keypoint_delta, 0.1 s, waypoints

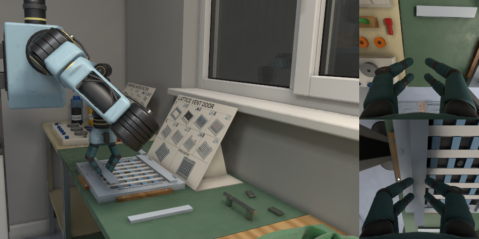R -238 357 1058, 1 100 -3, 88 0 47, 21, tips 19 -18 130, 19 19 131, -19 19 131, -19 -18 131. L -339 285 1523, 0 100 0, 46 0 -89, 21, tips 19 19 131, 19 -19 131, -19 -19 131, -19 19 131. Base. Camera 421, 0 18 98, 100 -3 0

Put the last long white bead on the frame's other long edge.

R484513504511500509485500495t500509497i500484494m500484494r500516494 L500500500499500503503500495t500500500i500500500m500500500r500499500 B500500500
